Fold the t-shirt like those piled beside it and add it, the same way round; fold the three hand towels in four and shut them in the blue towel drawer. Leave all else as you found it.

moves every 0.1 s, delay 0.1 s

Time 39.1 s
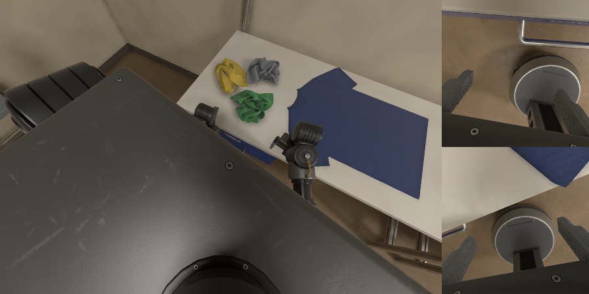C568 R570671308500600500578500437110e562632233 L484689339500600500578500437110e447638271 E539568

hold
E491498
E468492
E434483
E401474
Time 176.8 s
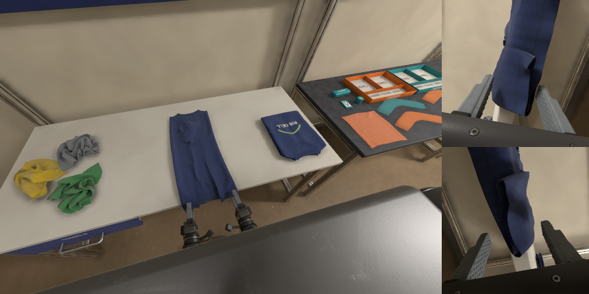C554 R514697319465504594499400504061e566639225 L461697304482504598501600496058e457639200 E486554

L500498499
R500498500500500500490 L500498499500500500491
L500498499
R500498500500500500490 L501498499500500500490
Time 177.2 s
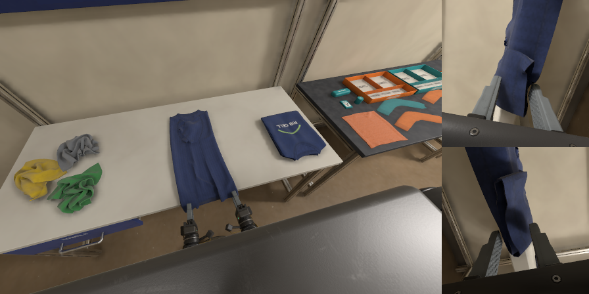C554 R514696319465504594499400504039e567639224 L461697303482504598501600496039e457639200 E486554

L501499499
R500498499500500500490 L501499499500500500490
L500498499
R500499499500500500491 L500498499500500500491
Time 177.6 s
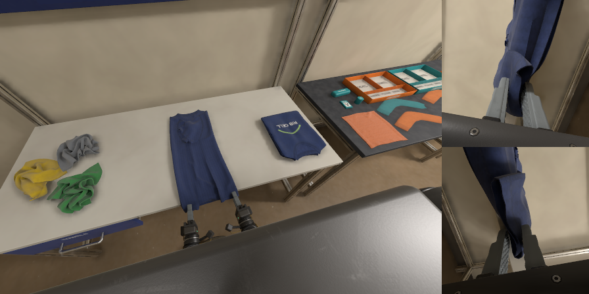C554 R514695318465504594499400504019e567639224 L462696303482504598501600496019e457639199 E486554

R500499500 L500498499
R500498500500500500495 L500499499500500500494
R500498500500500500495 L500499499500500500494
L500499499
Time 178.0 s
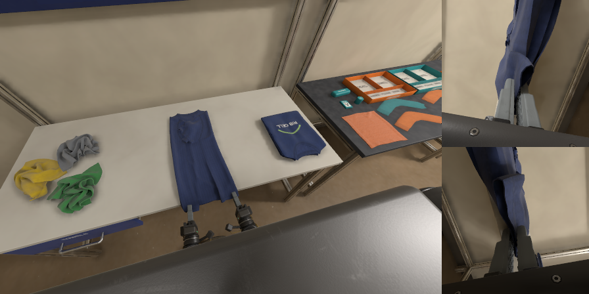C554 R515695318465504594499400504007e567639224 L462695303482504598501600496005e456639198 E486554

R500499500
L500499500
L500500500500500500490
L500500500
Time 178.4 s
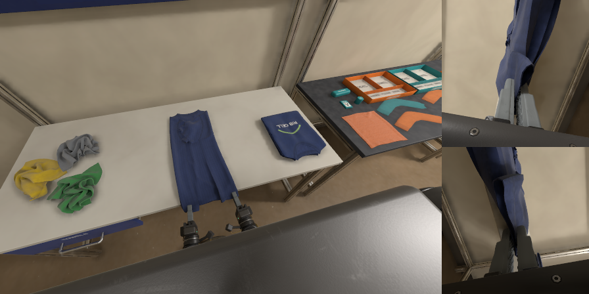C554 R515694318465504594499400504007e568639224 L462695302482504598501600497005e456639198 E486554

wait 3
R500499500499500500500 L500498500499500500500
R500497500498500500500 L500496500498500500500
R500493500496501499500 L500492500496500499500
R500489501495501498500 L499489500495500498500
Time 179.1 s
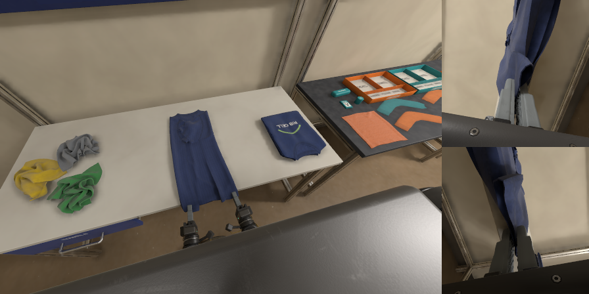C554 R515694318465505594499400505007e568639223 L462694302482505598501600495005e456638197 E486554

R499484501493501498500 L499484501493499498500
R499480501491501497500 L499480501491499498500
R498477503489501497500 L498475502489499497500
R498475504489501497500 L498473503489499497500
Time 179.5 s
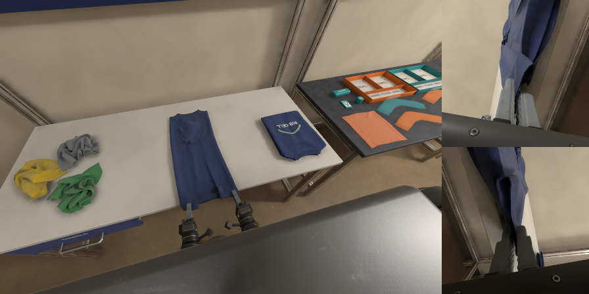C554 R514688319467514593496401514007e572637218 L462689303481514597503599486004e454637190 E486554

R496471508488501497500 L497471507488499497500
R495468512487501496500 L495468512487498497500
R494466517486501495500 L494466517486498497500
R493467519486502495500 L493466520485498497500
